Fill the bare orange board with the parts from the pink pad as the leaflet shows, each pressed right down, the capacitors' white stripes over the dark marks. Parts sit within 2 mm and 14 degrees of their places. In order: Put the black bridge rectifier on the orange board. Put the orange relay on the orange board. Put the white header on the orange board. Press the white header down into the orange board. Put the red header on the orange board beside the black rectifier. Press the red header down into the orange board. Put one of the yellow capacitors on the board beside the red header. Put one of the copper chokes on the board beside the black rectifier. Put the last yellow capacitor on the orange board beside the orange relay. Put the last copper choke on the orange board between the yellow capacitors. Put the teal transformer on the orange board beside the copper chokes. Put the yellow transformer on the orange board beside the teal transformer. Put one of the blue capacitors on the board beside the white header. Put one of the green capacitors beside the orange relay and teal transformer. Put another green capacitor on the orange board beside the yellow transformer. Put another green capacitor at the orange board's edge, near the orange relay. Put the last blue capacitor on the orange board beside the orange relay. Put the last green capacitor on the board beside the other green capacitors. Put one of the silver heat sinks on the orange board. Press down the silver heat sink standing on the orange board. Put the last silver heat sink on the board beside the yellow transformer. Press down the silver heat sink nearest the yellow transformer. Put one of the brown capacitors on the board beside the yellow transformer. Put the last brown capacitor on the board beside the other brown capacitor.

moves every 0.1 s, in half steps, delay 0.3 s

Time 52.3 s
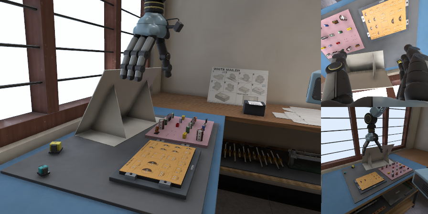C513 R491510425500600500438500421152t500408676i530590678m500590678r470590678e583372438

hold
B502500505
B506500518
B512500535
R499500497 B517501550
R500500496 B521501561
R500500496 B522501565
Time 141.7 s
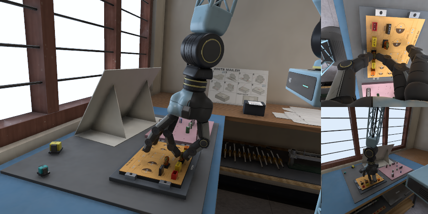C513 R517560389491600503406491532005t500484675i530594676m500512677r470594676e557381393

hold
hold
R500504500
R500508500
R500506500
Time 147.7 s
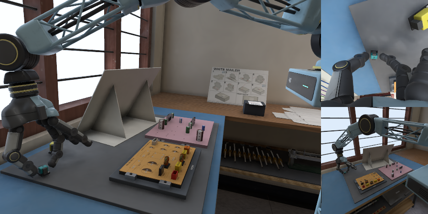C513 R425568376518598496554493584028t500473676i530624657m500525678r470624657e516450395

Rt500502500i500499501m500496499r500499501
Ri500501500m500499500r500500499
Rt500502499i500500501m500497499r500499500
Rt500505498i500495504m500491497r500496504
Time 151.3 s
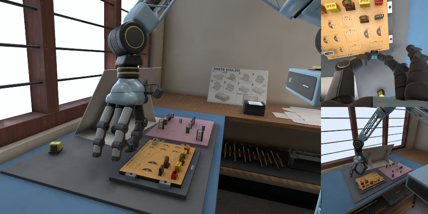C513 R481556391507599487458491410015t500479675i530595676m500517677r470596676e537405451

R555500515493412517500
R555502515493410517500
R553504514493410517500
R553510514494412515500e522520560
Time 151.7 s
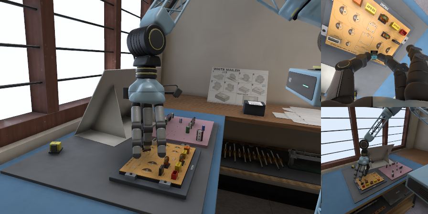C513 R492556394505599485521484403015t500479675i530595676m500517677r470596676e542405464

R553514514495416517500e520522554
R549520513495422515500
R537516510497440512500
R523512508499462508500
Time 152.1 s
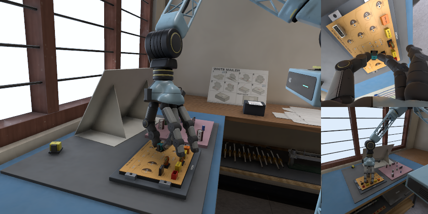C513 R503557397503598483575486436015t500479675i530595676m500517677r470596676e547407476

R512506503498482504500
hold
hold
R500500500500500500500
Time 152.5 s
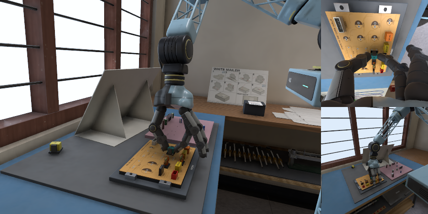C513 R510560399502598482595493469015t500479675i530595676m500517677r470596676e549411483

hold
R501500498501498503500
R502502496499498506500
R502504496499498506500
R501504498500498504500
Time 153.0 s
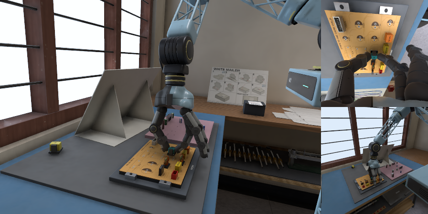C513 R510560399502598482595493470015t500479675i530595676m500517677r470596676e550411484

hold
hold
hold
hold
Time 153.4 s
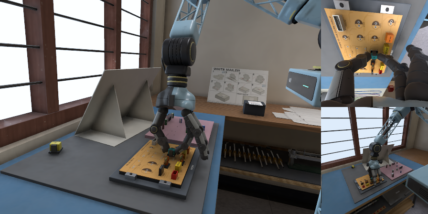C513 R510561398499598482596496471015t500479675i530595676m500517677r470596676e549410482

R500502500
R499504497
R499504497
R499504497
R500506500
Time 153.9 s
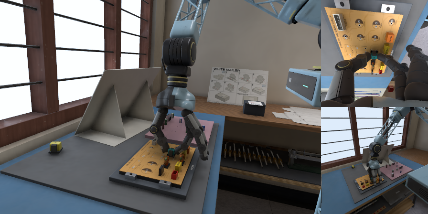C513 R510561398499598482596496472015t500479675i530595676m500517677r470596676e549410481

R502508501
hold
hold
hold
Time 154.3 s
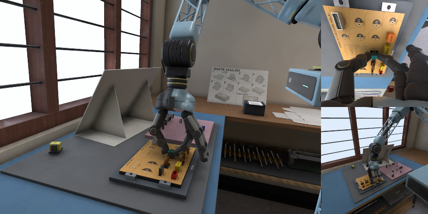C513 R510562397499598482596496472015t500479675i530595676m500517677r470596676e548410481

hold
R500506500
R500510500
Rt500509497m500488496r500499500
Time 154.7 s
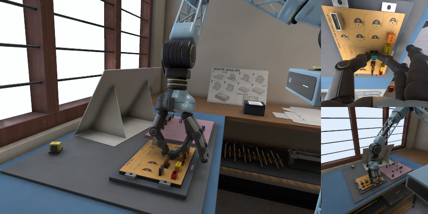C513 R510563397499598482596496472015t500479675i530595676m500517677r470596676e548410481

R501502503t500507498m500492498
Rt500502499m500497499
Rt500499500m500500499r500501500
Rm500501500
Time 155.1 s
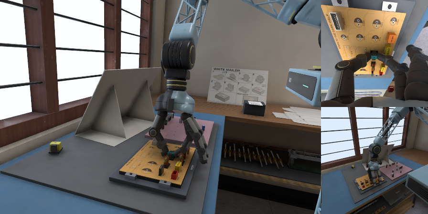C513 R510563397499598482596496472014t500479675i530595676m500517677r470595676e548411480

Rt500499500
Rm500502501
Rt500498500m500503501
Rm500504501
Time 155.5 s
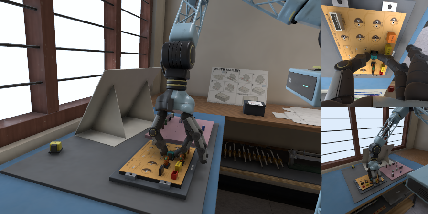C513 R510563397499598482596496471017t500477676i530595676m500518677r470596676e548411480

Rt500498499
Rt500499500m500505501
R504500502t500500499
R504490502t500501500m500506501
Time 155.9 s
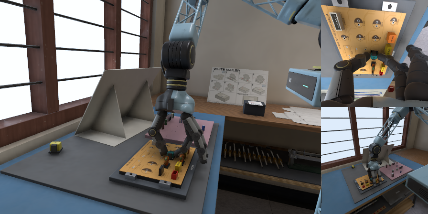C513 R510563397499598482596496471019t500476676i530595676m500518677r470596676e548411480

R499478502
R486470498501504498500
R464470493502512494500t500497500i500514492m500503500r500514492e499502502
R431482488504524491500t500493500i500517491m500505500r500517490e478522490
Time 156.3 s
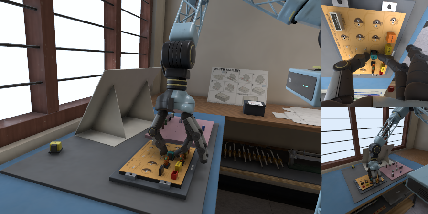C513 R510563397499598482596496471022t500475675i530595676m500520677r470596676e548410480

R403494488505534489500t500490501i500520488m500508501r500516490
R385500489506540487500t500491501i500516489m500507501r500516489
R379500493507542488500i500512490r500513490
R377500497507542488500t500497500i500508493
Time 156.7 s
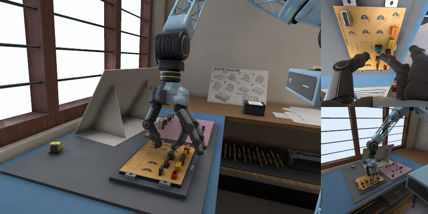C513 R503557397500599483593493463028t500473675i530606671m500525677r470606671e548411480

R375500502509542489500r500503497e449548456
R376500510509544489500m500501500r500505496
R378500515510544491500r500505496
R378498519510542491500i500501499
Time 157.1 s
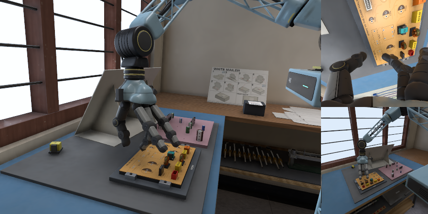C513 R482557395505599486580488441043t500466676i530621660m500532678r470622660e538419473

R380500525512542492500
R385504529512540492500e456562440
R395506531512538492500e458568441
R405508533511536494500e464568443
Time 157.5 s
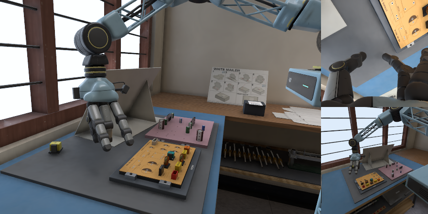C513 R454557398511599491554486417044t500465676i530624657m500533678r470624658e528430463

R414510533512532497500r500502498e467566440
R421514531512528498500
R439512526510522498500
R456510520507516499500
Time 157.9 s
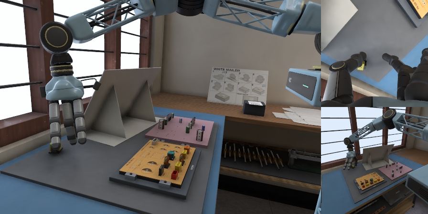C513 R433558404516598494528489405044t500465676i530625657m500533678r470623658e519444451

R477504512504508500500
hold
R499500502
hold
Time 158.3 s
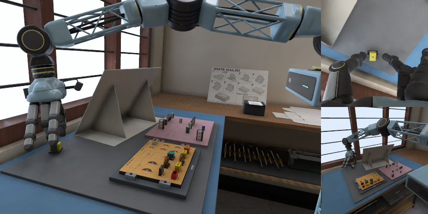C513 R420560409518598497512494401044t500465676i530625657m500533678r470623659e514458440

hold
hold
hold
R499500502
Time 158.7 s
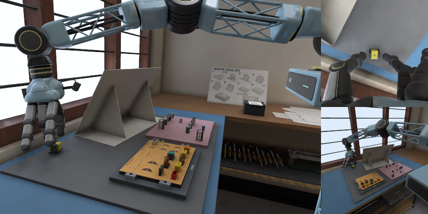C513 R419561409518598497511495401044t500465676i530625657m500533678r470623659e514459438

hold
hold
R500500500
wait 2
R500508496
R499516493
R501524494
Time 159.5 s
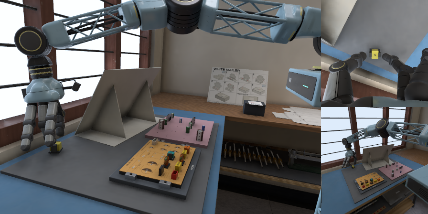C513 R418561410518598497511495401044t500465676i530625657m500533678r470623659e514459438

R501524498
R500518500
R498510499t500502500m500497500r500502498
Rt500505500m500494500
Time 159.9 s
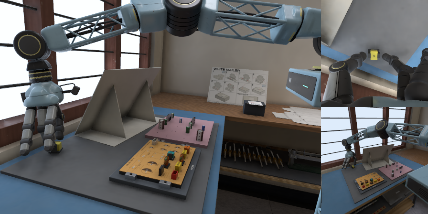C513 R418564409518598497511495401044t500465676i530625657m500533678r470623659e513461437

hold
Rt500501500m500499500
Rt500503499i500499502m500495498r500502498
Rt500506498i500495504m500489496r500499501
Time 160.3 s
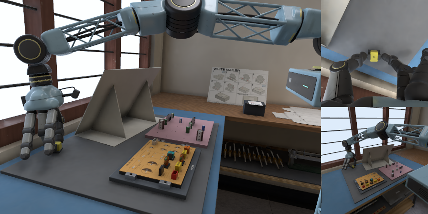C513 R418566409518598497511495401038t500467676i530625657m500529678r470622659e513463437

Rt500510497i500493506m500485495r500495504
Ri500492506r500492506
Ri500492506r500491507
R502494501i500492506r500492506
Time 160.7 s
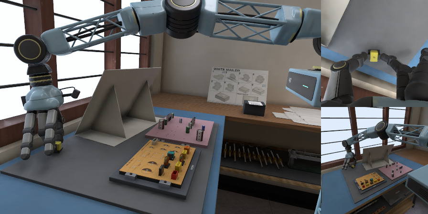C513 R418566409518598497511495401034t500469675i530622659m500526677r470621661e513463437

R502488501i500492505r500492505
R499478502i500492505r500496503
R500468500i500492505r500497502
R509462500502510501500i500492505r500496502
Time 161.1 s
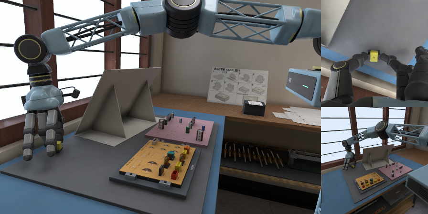C513 R418566409518598497511495401033t500469675i530612666m500526677r470611668e513463437

R522464499506524502500i500492504r500499501
R538476497507544503500i500491504r500499501
R550490495511560505500i500493503r500498501e521426537
R557498494511570505500r500500499
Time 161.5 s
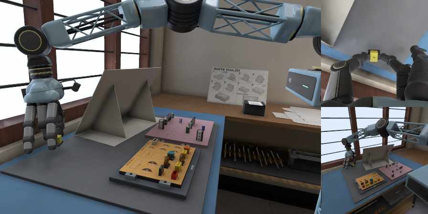C513 R419560409517598498507497400033t500469675i530603672m500526677r470605672e514458438

R560496493511574505500
R562496492511576505500r500498501
R564498493510576507500r500493503
R564498493510578507500
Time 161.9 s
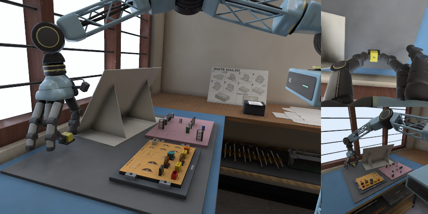C513 R429558408513599499465504407033t500469675i530595676m500526677r470604672e518443445

R565496495508580508500
R564498493508580508500m500487497r500496502
R566498494506580507500e531430470
R568498490505582509500e530434461
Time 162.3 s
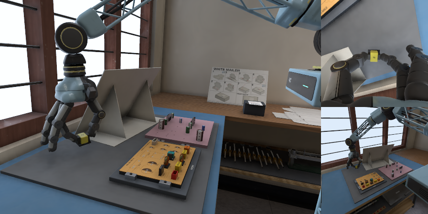C513 R442558406508600501421507439033t500469675i530595676m500526677r470598675e524425444

R568498490505584509500
R570498489504586511500
R570498489502586510500
R571498492502586510500
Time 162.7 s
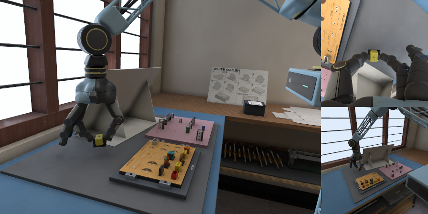C513 R454558405503600502401503486033t500469675i530595676m500526678r470595676e530410437

R571498492502586512500
R571498492499588513500
R572498490499588513500
R570500493497586512500m500488496
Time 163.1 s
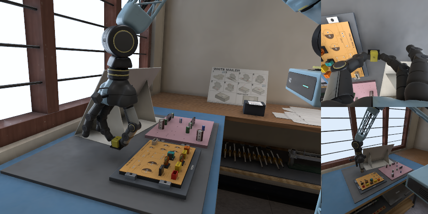C513 R468558403498600504411496545033t500469675i530595676m500526678r470595676e537398424

R570500489496586514500
R571500492494586513500
R569500491494582515500
R564504493494578513500
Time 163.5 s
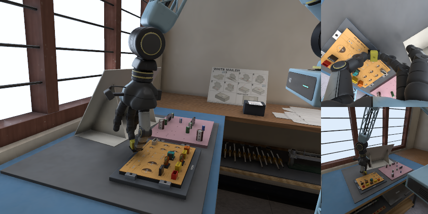C513 R484558401491599507462490592033t500469675i530595676m500526678r470595676e546389407

R551504494495560511500
R532504496497540507500
R517504501498520504500
hold
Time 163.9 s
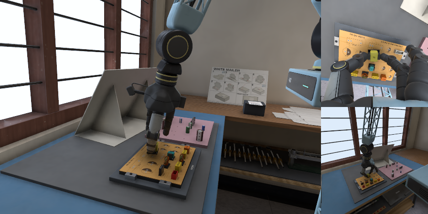C513 R497558400486599509519494598033t500469675i530595676m500526678r470595676e553384392

hold
hold
R499500502503502499500
R498502504503504497500
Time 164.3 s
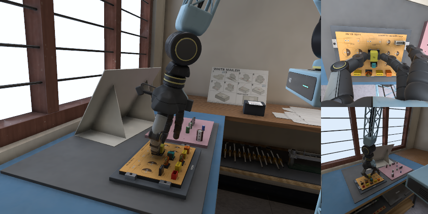C513 R500559400484598509532496595033t500469675i530595676m500526678r470595676e556384388

R499504502
hold
hold
hold
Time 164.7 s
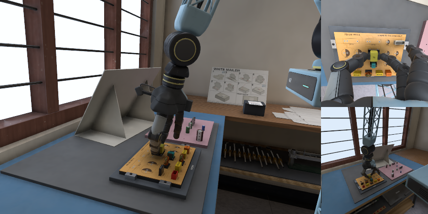C513 R500559400486598511533494594033t500469675i530595676m500526678r470595676e556384386

hold
hold
R500500500
R500502500
R500504500
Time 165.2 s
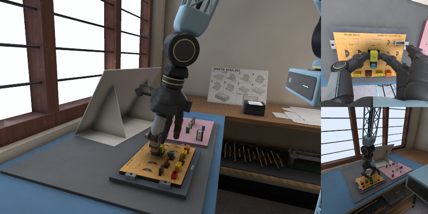C513 R500559400486598511533494594033t500469675i530595676m500526678r470595676e555385386

R502506501
R502506501
R502508501
hold
R500502500
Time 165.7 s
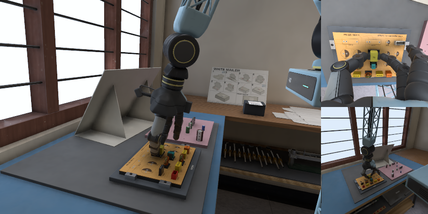C513 R500560400486598511533494594033t500469675i530595676m500526678r470595676e555385385

hold
hold
R500504500
R500506500
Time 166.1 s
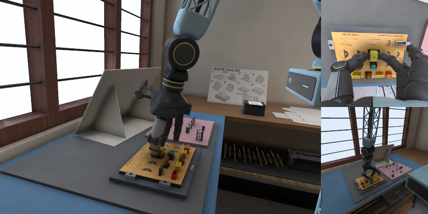C513 R500561400486598511533494594033t500469675i530595676m500526678r470595676e554386385

hold
R502502501t500506499m500490497
R502500501t500502499m500496499
Rt500499500m500500501
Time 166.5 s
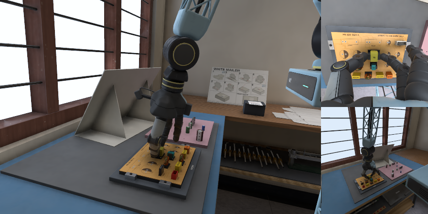C513 R500562400486598511533494594033t500470675i530595676m500526678r470595676e554386385

Rm500501500
Rt500499500
Rt500499500m500501499
Rt500497500i500502499m500503500r500502499
Rt500495500m500505500
Rm500504500
Rt500498500i500513493m500504500r500514492
R500498500t500501501i500529482m500498500r500528481
R500490500t500505501m500494500
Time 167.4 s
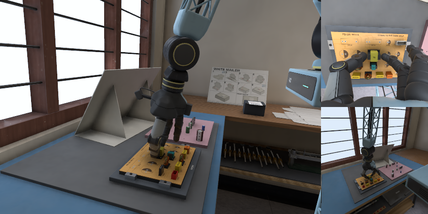C513 R500562400486598511533494594041t500466675i530596675m500530678r470596676e554386385

R501480503500502500500t500508500m500490500
R504466517498506499500t500511500m500491500e519472528
R510456537496514498500t500505500m500496500
R518458575494526498500t500505500m500497500
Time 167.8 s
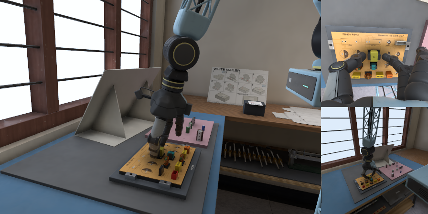C513 R500561400486598511533494594042t500465676i530620661m500530678r470619661e554386385

R525470603493538497500t500501500r500501500
R531486620491544496500t500504499i500498501m500494498r500500501
R532496627491548496500t500502500i500500499m500499500r500500501
R535500631492548494500t500502499i500500499m500497499r500498501
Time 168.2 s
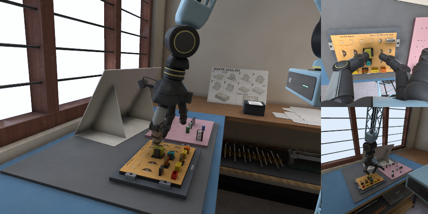C513 R502553407488599511542496591026t500473676i530624657m500523678r470624657e558380393

R533500630492548494500t500505499i500496503m500493498r500496503e497498599
R533498630493548495500t500499501i500501499m500502501r500501499e499500593
R535500631494548493500t500502500i500501500m500498500r500504497e498504584
R534504628495548491500t500499501i500502499m500505502r500505496e496510575
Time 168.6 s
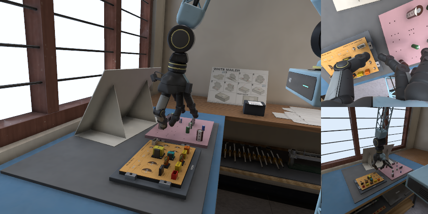C513 R509552432493599508569499572020t500476675i530623657m500520677r470623658e558377412

R533510630497548492500i500501499r500505496e491518572
R533518630497548492500e482526571
R536528629497548492500
R532534623499546493500
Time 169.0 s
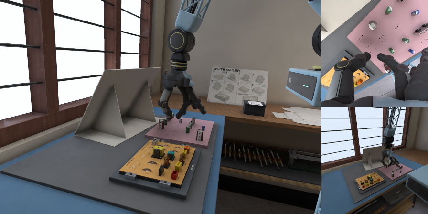C513 R516552458500600504589498545017t500477675i530624657m500518677r470622659e558378430

R529532615501544492500i500501500
R524522586501534494500
R517514557502522496500
R508506527
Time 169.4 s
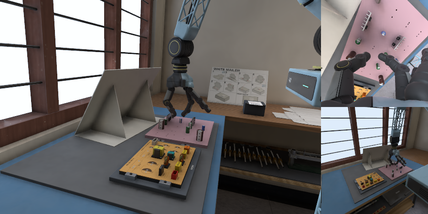C513 R522556481505600501598494516021t500477676i530624657m500521678r470625657e553384445

R502502510
hold
R500500500500500500500
hold
